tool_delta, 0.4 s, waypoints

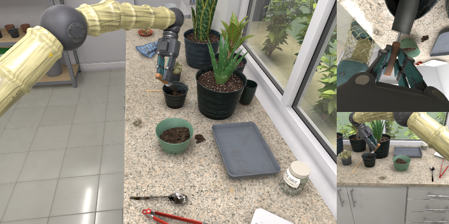R -17 547 873, -16 79 -59, 89 -14 -44, 19. Camera 1603, 0 65 76, 100 0 0

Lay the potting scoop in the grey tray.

R450513504502512500481
